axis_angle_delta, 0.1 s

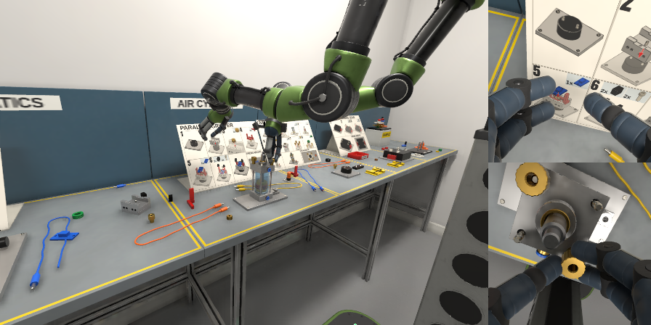R 435 168 172, 0 0 -100, 48 -87 0, 7, tips 0 -13 144, 12 10 145, -12 13 146. L 640 324 239, 65 11 -75, 17 -98 0, 23, tips 0 20 145, 12 -20 147, -12 -19 147. Base. Camera -152 687 388, 79 -54 -29, -55 -83 3

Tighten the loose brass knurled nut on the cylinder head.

right position: -0.3 -0.2 0.0; rotation: -0.06 0.02 -1.00 3.1; gripper: 0.0; thumb: 0.0 2.2 -1.1; index: 0.0 -1.4 -0.7; middle: 0.0 -1.9 -0.9
left position: -0.1 0.0 0.0; rotation: 0.91 -0.40 0.04 0.2; gripper: 2.2; thumb: 0.0 0.0 0.0; index: 0.0 0.0 0.0; middle: 0.0 0.0 -0.1
